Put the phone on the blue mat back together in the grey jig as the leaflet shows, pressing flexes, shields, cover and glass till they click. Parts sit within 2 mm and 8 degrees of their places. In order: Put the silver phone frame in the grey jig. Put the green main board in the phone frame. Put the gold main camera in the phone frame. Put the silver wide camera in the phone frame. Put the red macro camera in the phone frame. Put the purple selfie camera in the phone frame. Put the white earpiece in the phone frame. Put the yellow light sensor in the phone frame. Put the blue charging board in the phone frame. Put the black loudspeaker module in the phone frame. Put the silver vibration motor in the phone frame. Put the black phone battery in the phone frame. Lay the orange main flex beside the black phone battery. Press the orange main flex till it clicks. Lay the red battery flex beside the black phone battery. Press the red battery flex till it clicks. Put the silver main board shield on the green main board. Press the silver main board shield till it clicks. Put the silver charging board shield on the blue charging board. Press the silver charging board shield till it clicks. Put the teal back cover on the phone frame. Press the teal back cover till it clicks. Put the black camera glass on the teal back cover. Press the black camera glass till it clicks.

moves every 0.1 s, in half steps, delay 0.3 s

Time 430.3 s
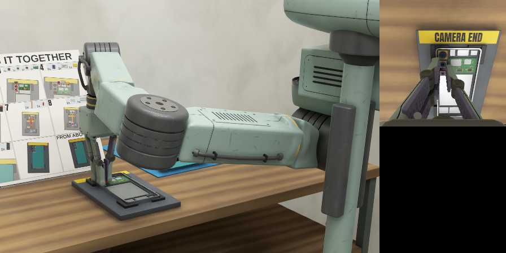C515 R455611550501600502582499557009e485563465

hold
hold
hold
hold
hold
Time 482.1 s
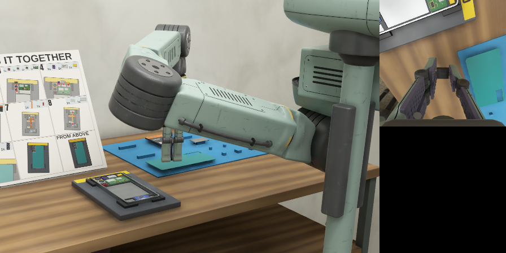C515 R488603565500600501469499595021e482551478

R455506404497480500500
R459508412498482501500
R464512423500484500500
R469518439498486501500
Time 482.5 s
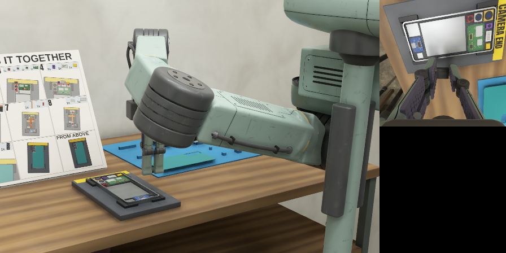C515 R478603544500600500455500589021e493552458

R477522451498488501500
R487522472498492501500
R495522488
R499514498
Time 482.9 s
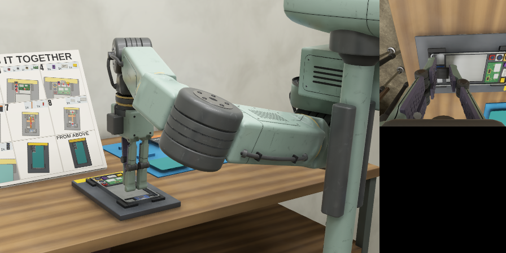C515 R471606529500600500445500583021e503556446

hold
hold
hold
hold
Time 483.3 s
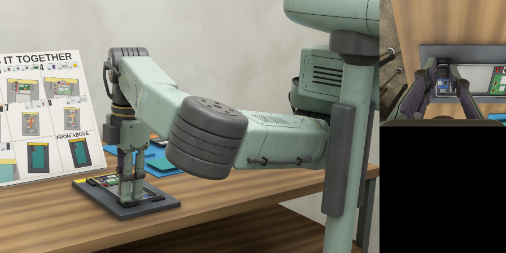C515 R470610527500600500443500582021e505559444

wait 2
R498502501
R498502501499500498500
R498502501
R500502500499500498500
hold
R500502500499500498500
R500502500
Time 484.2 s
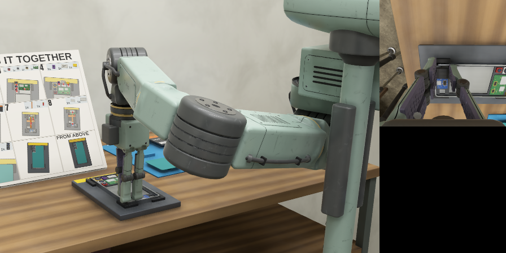C515 R470610527501600499443501582021e504559444

hold
hold
hold
hold
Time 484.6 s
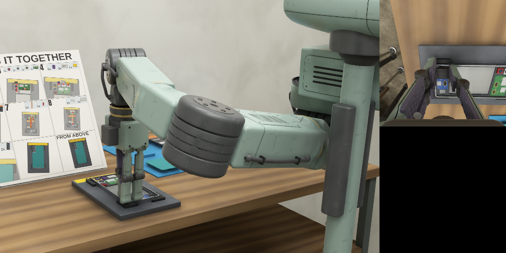C515 R470611527501600498443502582021e504558445

R500500500503500500500
hold
R502500499503500500500
hold
R500500500503500500500
R500500500504500502500
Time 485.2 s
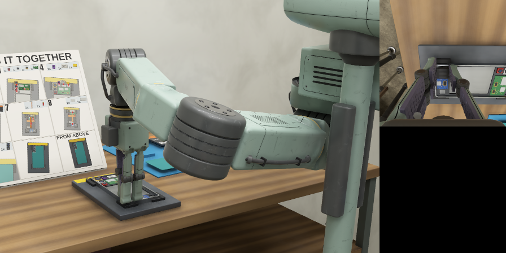C515 R470611527501600500443501582021e504559444

hold
hold
hold
hold
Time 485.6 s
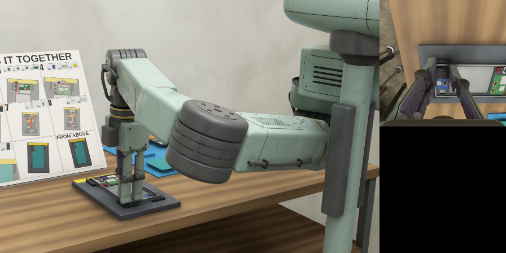C515 R470611527501600502443499582021e505560443

hold
R500500500500500500510
R500500500500500500506
hold
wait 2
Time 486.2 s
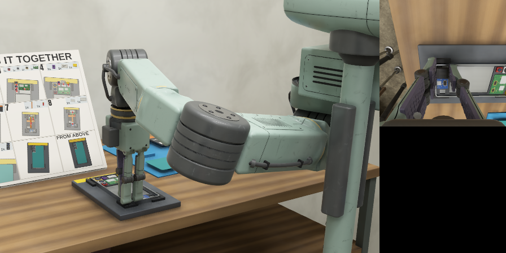C515 R470611527500600502443498582023e505560443

hold
R501486502
R504474507500502500500
R513470528498510501500
R527474550498518501496
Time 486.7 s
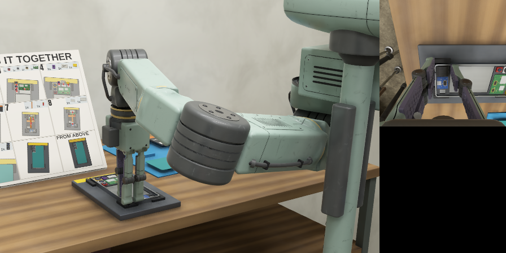C515 R470610527501600502443498582028e505560443

R541480576500528500500
R547486589500532500500
R551492594500534500500
R551496594500536500500
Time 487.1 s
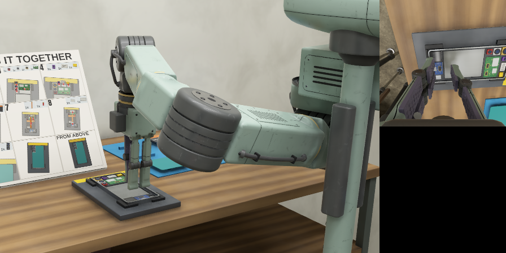C515 R474604534500600502450499587026e502557447

R551498594500536500500
R550500596502536499500
R549500595502534499500e457484594
R551500594500534500500
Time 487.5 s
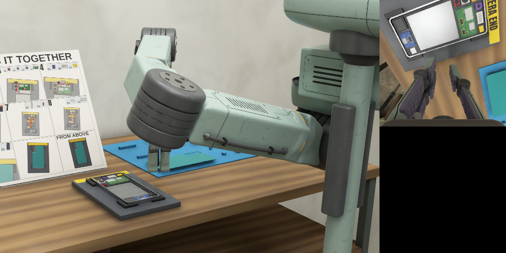C515 R484603554500600501474499597024e490553461

R551500594500534500500
R551500594502536499500
R549500592503536500500
R549500592501534502500
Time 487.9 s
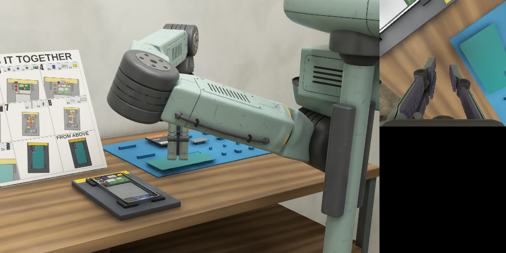C515 R495603574500600500500500600024e480550482

R550500596501534502500
R549500595500534500500
R549500595502536499500
R551500594503536500500
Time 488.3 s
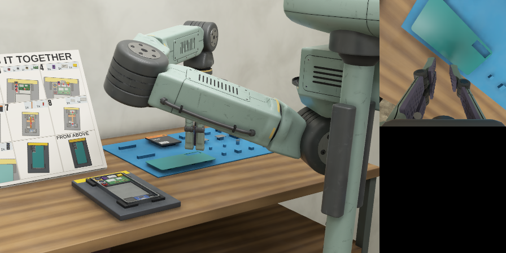C515 R506603594500600500525500597024e476549506

R551500594503536500500
R551500594501534502500
R546504592500534500500
R547506589500534500500
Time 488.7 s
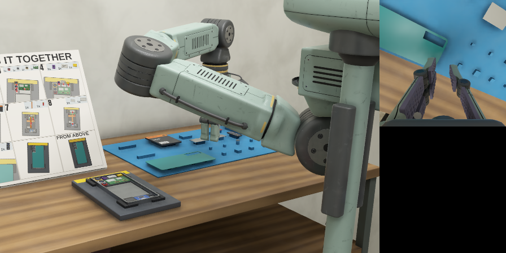C515 R516603614501600500550500587024e477549530

R544508583503530500500
R538510573503526500500
R528516555501522502500
R521518543501518502500
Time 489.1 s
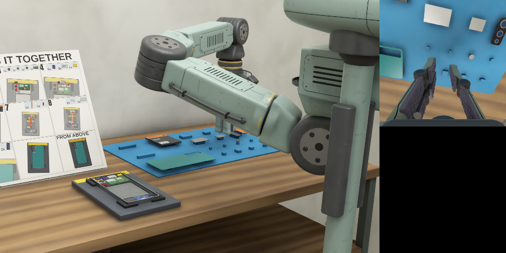C515 R527604633500600499569500572024e484551551

R512520527
R505520512502504499500
R500514503
hold
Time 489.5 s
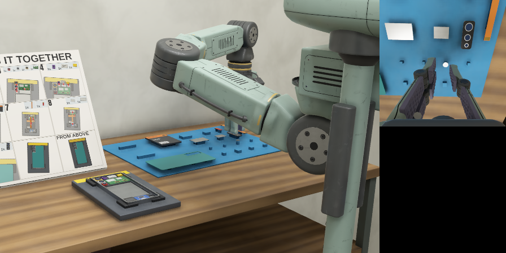C515 R533607645500600499579501561024e491554564

hold
hold
hold
hold
hold
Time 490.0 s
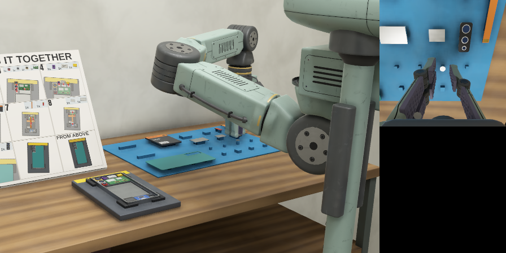C515 R533609645500600500580500560024e491555565

R500510500
R500522500
R500524500
R500520500
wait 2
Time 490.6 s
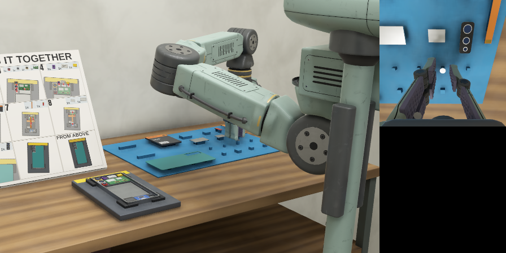C515 R533612645500600500580500560024e491556565

hold
R500500500500500500486
hold
hold
hold
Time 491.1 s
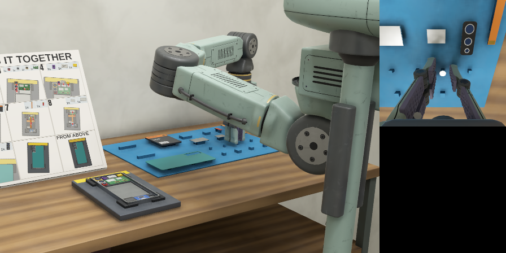C515 R533614645500600500580500560024e491558565

R500500500500500500497
hold
hold
hold
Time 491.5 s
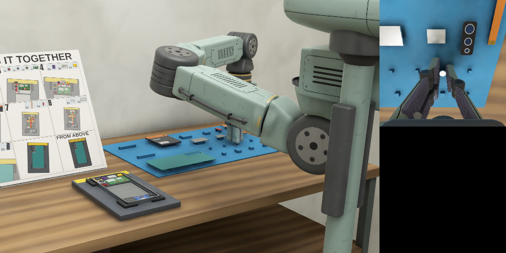C515 R533614645500600500580500560011e491558565

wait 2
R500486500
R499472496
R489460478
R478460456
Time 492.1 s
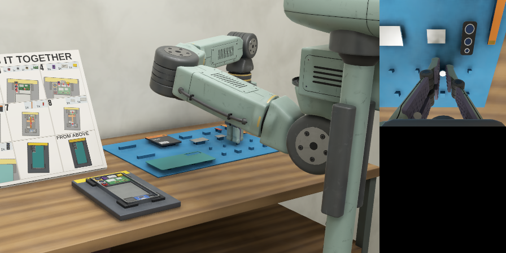C515 R533614645500600500580500560010e491558565

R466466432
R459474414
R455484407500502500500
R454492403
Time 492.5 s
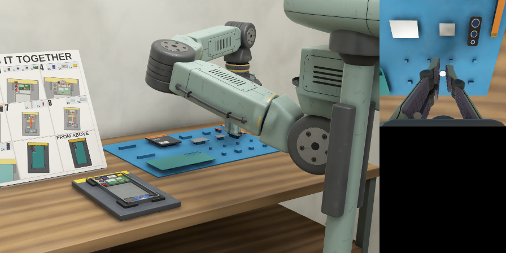C515 R530606639500600500580500560010e489554561

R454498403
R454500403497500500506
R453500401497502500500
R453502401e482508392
